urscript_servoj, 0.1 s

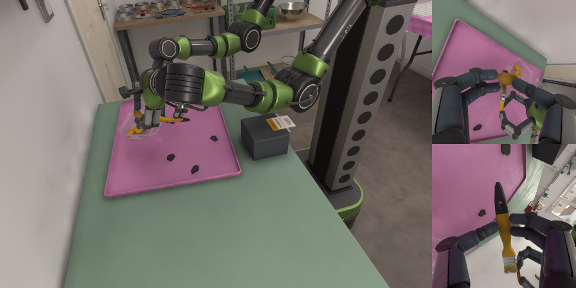R joints -23 38 67 18 -78 -100, 645 186 929, -16 85 -50, -63 30 72, 15, tips 0 -16 129, 12 16 130, -12 16 130. L joints 18 35 84 70 -88 98, 741 253 1013, 49 -37 -79, 15 -85 50, 19, tips 0 21 129, 12 -18 130, -12 -12 131. Torso joints 574. Base. Camera 663 900 1411, -14 -75 -64, -97 25 -7
servoj([-0.4056, 0.6582, 1.1705, 0.3213, -1.3546, -1.7377]) # right
rq_move(225) # right
set_thumb([0.000, -0.016, 0.129]) # right
set_index([0.012, 0.016, 0.130]) # right
set_middle([-0.012, 0.016, 0.130]) # right
servoj([0.3140, 0.6026, 1.4578, 1.2249, -1.5286, 1.7053]) # left
rq_move(217) # left
set_thumb([0.000, 0.021, 0.129]) # left
set_index([0.012, -0.018, 0.130]) # left
set_middle([-0.012, -0.012, 0.131]) # left
set_torso([0.574])
set_base([0.000, 0.000, 0.0000])

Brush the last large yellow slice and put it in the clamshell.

servoj([-0.4073, 0.6984, 1.1190, 0.3179, -1.3416, -1.7371]) # right
rq_move(255) # right
set_thumb([0.000, -0.005, 0.122]) # right
set_index([0.012, 0.004, 0.123]) # right
set_middle([-0.012, 0.007, 0.126]) # right
servoj([0.3133, 0.6038, 1.4571, 1.2234, -1.5302, 1.7070]) # left
rq_move(247) # left
set_thumb([0.000, 0.019, 0.128]) # left
set_index([0.012, -0.017, 0.130]) # left
set_middle([-0.012, -0.008, 0.128]) # left
set_base([0.000, 0.000, 0.0002])
